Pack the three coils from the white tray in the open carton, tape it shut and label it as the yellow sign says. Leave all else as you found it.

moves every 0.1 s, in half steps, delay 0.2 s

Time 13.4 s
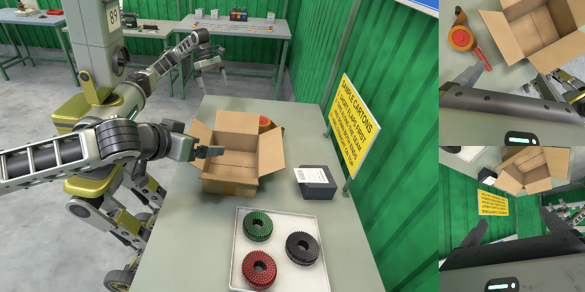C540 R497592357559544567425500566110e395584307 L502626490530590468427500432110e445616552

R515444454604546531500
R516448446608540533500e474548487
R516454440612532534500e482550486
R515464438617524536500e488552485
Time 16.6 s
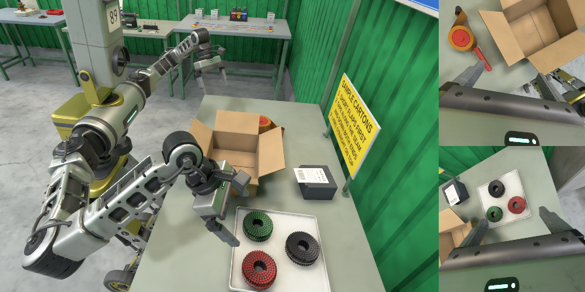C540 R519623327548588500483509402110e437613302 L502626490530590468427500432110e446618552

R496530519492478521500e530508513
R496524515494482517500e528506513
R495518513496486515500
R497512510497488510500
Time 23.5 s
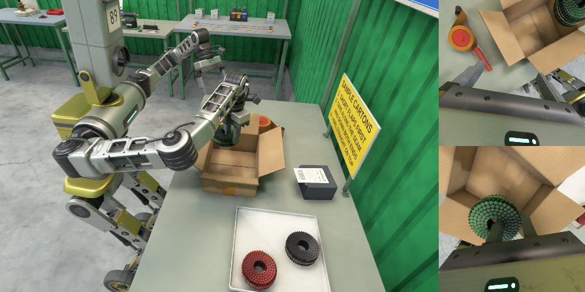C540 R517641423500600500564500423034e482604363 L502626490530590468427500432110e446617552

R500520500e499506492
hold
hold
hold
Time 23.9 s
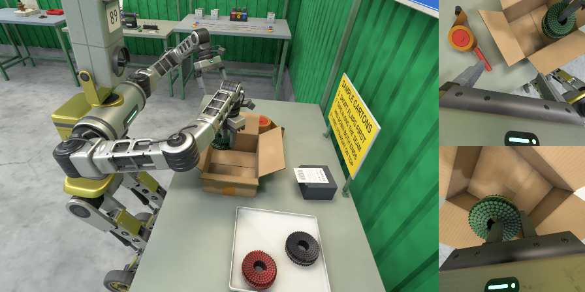C540 R516650428500600500565500424034e482607365 L502626490530590468427500432110e446617552

R500512500
R500532500
R500560500
R500580500
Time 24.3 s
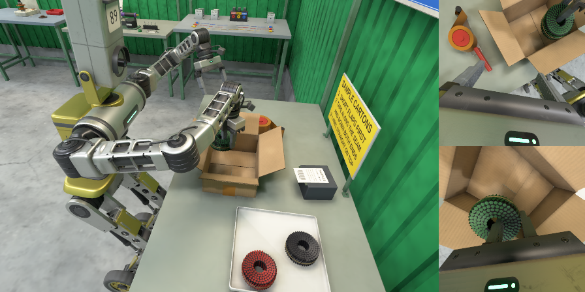C540 R516654428500600499565500424034e483609365 L502626490530590468427500432110e446617552

R500596500
R500598500e501546494
R500584500
R498566500
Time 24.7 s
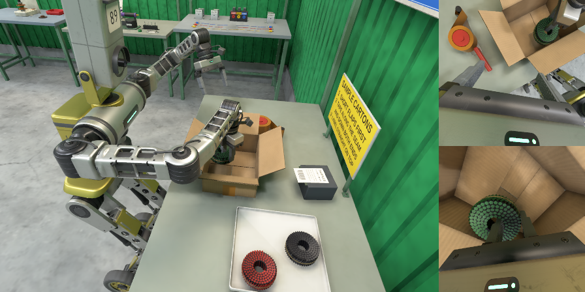C540 R516671428500600499565500424034e483617364 L502626490530590468427500432110e446617552

R498546500
R500532502
R500516500
R500508500500500500512
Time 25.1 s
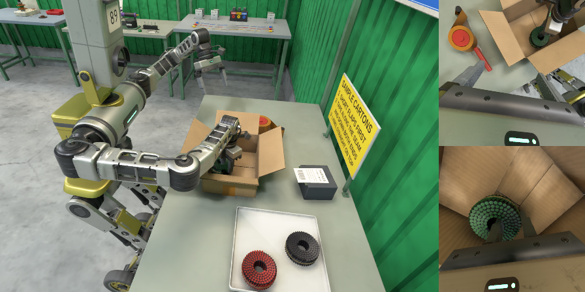C540 R516685428500600499565500424034e483625364 L502626490530590468427500432110e446617552

hold
hold
hold
hold
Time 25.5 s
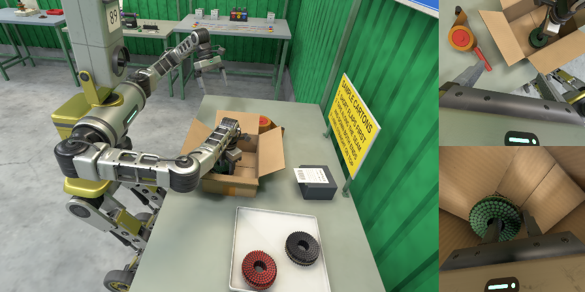C540 R516686428500600499565499424046e483626364 L502626490530590468427500432110e446617552

hold
R500484500
R500464500
R500434500
R498410500e500452498
R500396498e498442498
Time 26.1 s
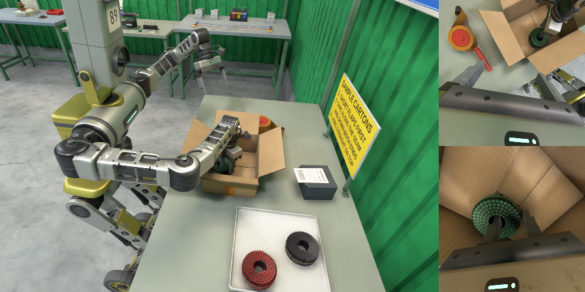C540 R516682428500600500565500424046e483624364 L502626490530590468427500432110e446617552

R502394496500500500504e496442500 Le500498500
R508396483502506498500e493446489
R516402466501512494513
R528424443503518488500
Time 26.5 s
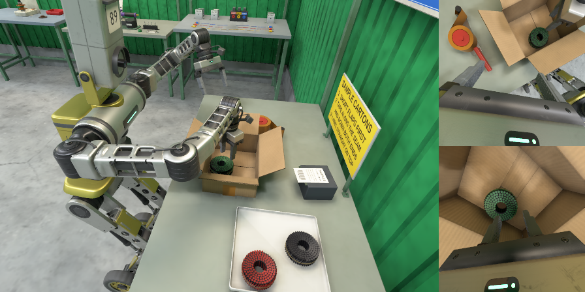C540 R516658427501600500565500424046e483610363 L502626490530590468427500432110e446617552

R538444425504524483522
R543468413504530481500
R544486409504530479510
R544496409506530479500
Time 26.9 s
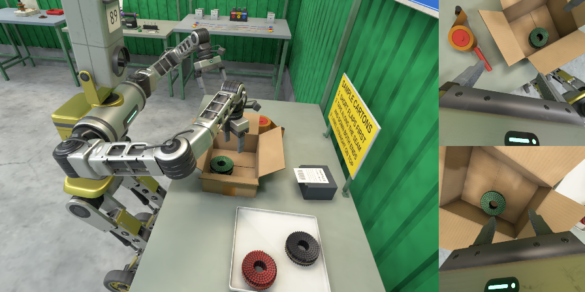C540 R521644416509600502555496416068e480605355 L502626490530590468427500432110e446617552

R544498407506530479509e473502433
R544498407504532479500e471498441
R546498406504532479509
R546500406504530479500
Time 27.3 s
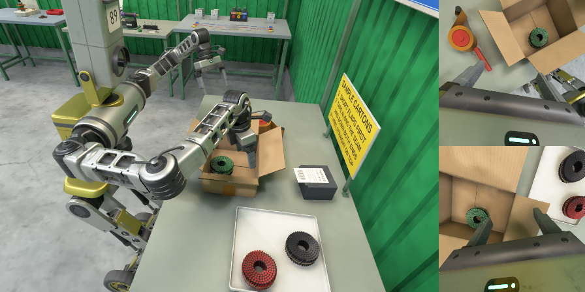C540 R531642396524597502533493406087e475605339 L502626490530590468427500432110e446617552

R546500406504530479509
R548506408506530479500
R553518410506530479504
R557534415504528481500
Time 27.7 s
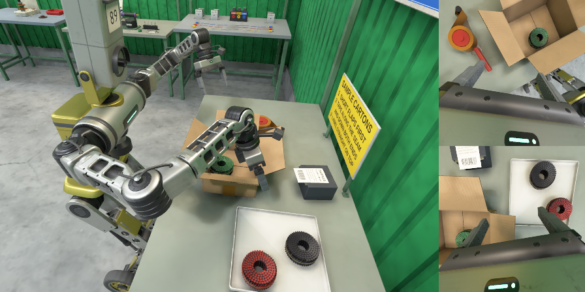C540 R542642374540591497507494400105e468608327 L502626490530590468427500432110e446617552

R560550425502524484500
R560564441502518486500e504526500
R559574453501514490500e509530509
R558578462501512492500
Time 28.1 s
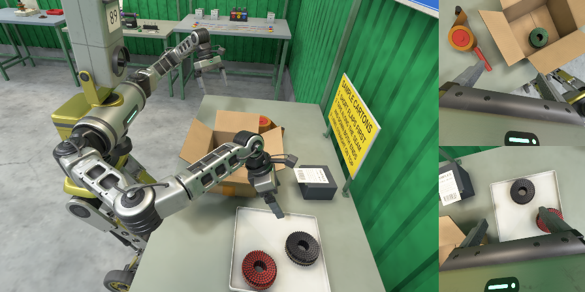C540 R555651356551586491487497401109e467614324 L502626490530590468427500432110e446617552

R555576468501510492500
R542558475501508494500
R527536485502504496500
R513518495500502498500
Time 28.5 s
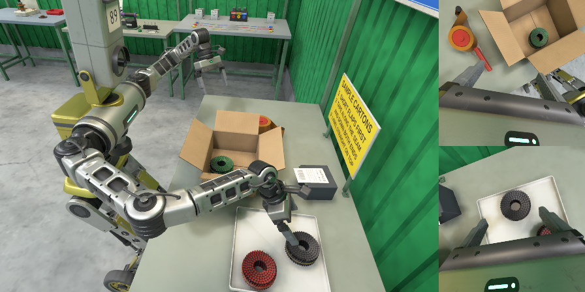C540 R565665349554583487478499402109e469620327 L502626490530590468427500432110e446617552

hold
hold
hold
R510508497500500498500
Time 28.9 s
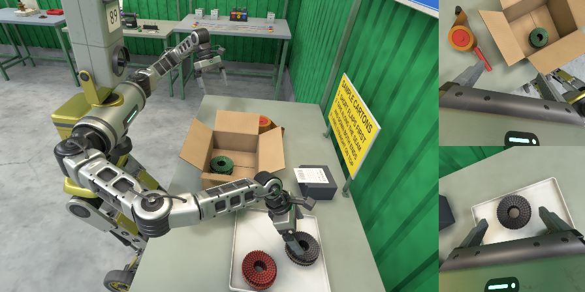C540 R569670346555582486476500403109e471623329 L502626490530590468427500432110e446617552

R519518494500500496500
R529536491499500494500
R533546486499502494500
R523546491
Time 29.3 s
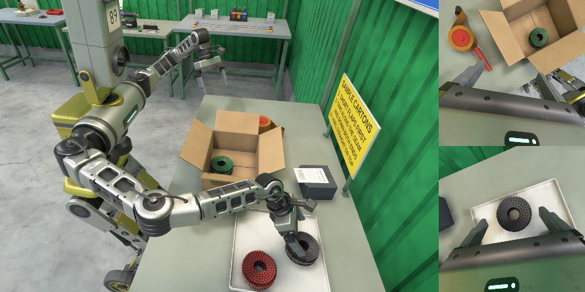C540 R571672346557581486476500403109e472624331 L502626490530590468427500432110e446617552

R512540497500500498500
R504534498
R502528500
R500518502
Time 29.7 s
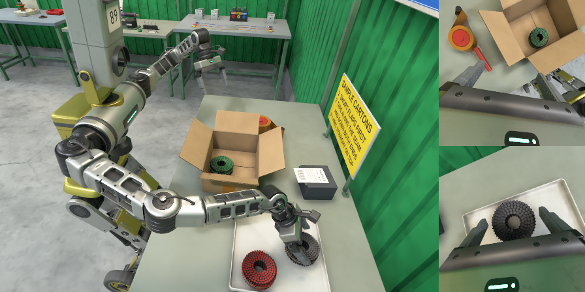C540 R576682344559580485476500403109e474631336 L502626490530590468427500432110e446617552

hold
R500502498
R500500498500500500479
hold
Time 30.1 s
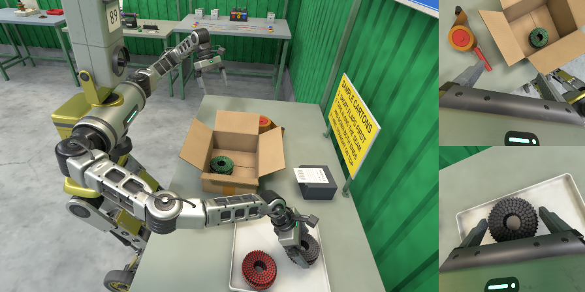C540 R576685344559580486476500403109e474632336 L502626490530590468427500432110e446617552

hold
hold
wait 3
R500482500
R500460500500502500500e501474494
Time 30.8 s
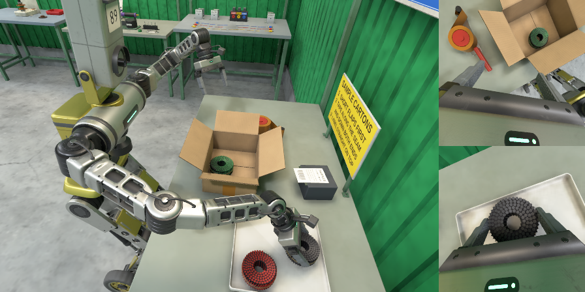C540 R576685344559580486476500403097e474632336 L502626490530590468427500432110e446617552

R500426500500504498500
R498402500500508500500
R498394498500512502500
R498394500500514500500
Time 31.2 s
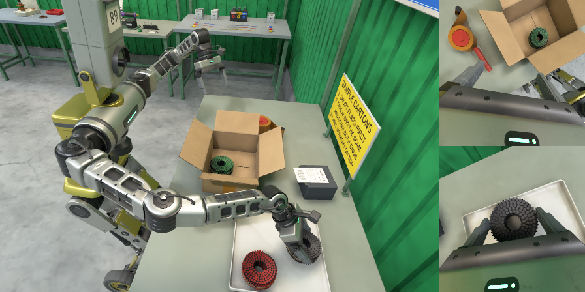C540 R576674344559579484473500404097e474625335 L502626490530590468427500432110e446617552

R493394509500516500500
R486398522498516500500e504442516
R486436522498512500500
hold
